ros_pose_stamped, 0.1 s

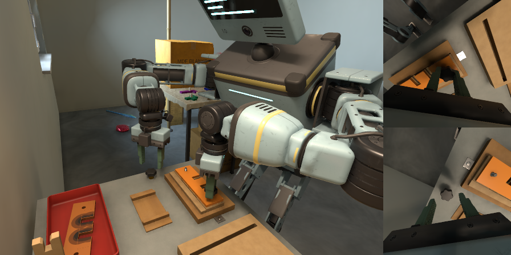R 468 -137 61, 1 0 -100, -47 88 -1, 56. L 418 84 64, 0 0 -100, 84 55 0, 30. Base. Camera 800 417 453, -62 -68 -38, -75 66 4
right_pose: {position: {x: 0.4683, y: -0.1374, z: 0.0609}, orientation: {x: -0.242, y: 0.970, z: -0.004, w: 0.007}}
right_gripper: {position: 0.0562}
left_pose: {position: {x: 0.4184, y: 0.0844, z: 0.0640}, orientation: {x: 0.477, y: 0.879, z: -0.002, w: 0.001}}
left_gripper: {position: 0.0298}
base: {forward: 0.0000, left: 0.0000, turn_left: 0.000}

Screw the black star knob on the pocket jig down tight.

right_pose: {position: {x: 0.4683, y: -0.1376, z: 0.0608}, orientation: {x: -0.242, y: 0.970, z: -0.004, w: 0.007}}
left_pose: {position: {x: 0.4191, y: 0.0838, z: 0.0640}, orientation: {x: 0.485, y: 0.875, z: -0.003, w: 0.005}}
left_gripper: {position: 0.0199}
base: {forward: -0.0001, left: 0.0001, turn_left: 0.000}
